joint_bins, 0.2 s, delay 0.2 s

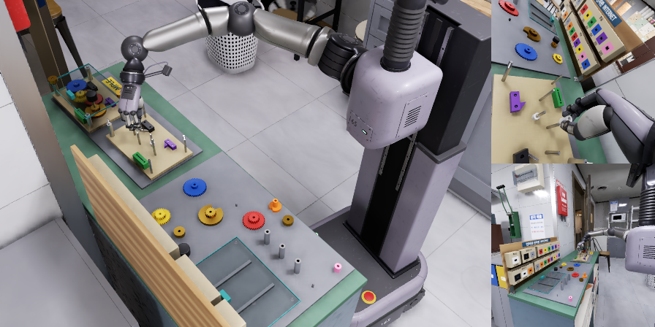R joints 110 60 54 55 -38 -63 -66, 569 -383 98, -1 0 -100, 69 72 0, 4, tips 12 29 104, 20 45 106, 5 48 105, -8 36 48. Torso joints 657. Base. Camera 845 648 1054, -35 -58 -74, -85 52 0

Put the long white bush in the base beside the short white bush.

128 128 128 128 128 128 128 0 128 128 128 128 128 128 128 128 128 128 128 128 128 128 128 128
